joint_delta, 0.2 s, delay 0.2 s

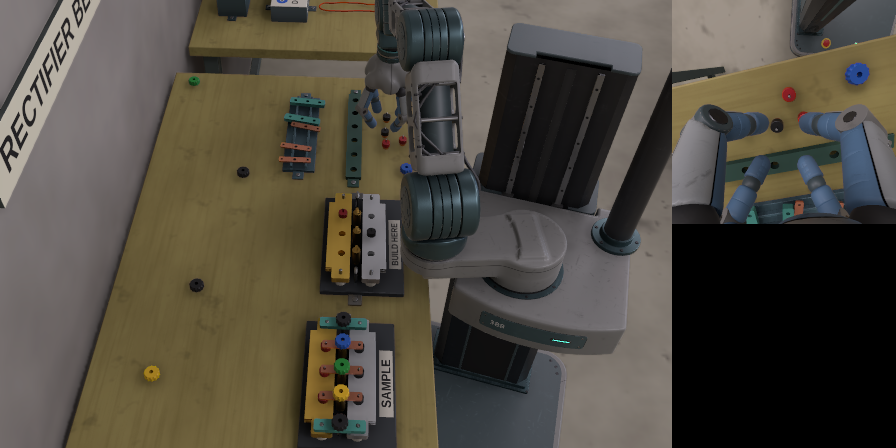R joints 70 86 34 86 0 60 -113, -285 -339 69, 0 0 -100, 74 -67 0, 51, tips 0 -35 158, 35 0 157, 0 35 158, -35 0 158. Torso joints 586. Base. Camera 960 -83 1122, -64 -19 -75, -30 96 1

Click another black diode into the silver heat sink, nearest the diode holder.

R569443598371505527507501t500500500i500500500m500499500r499500500 T502 B500500500
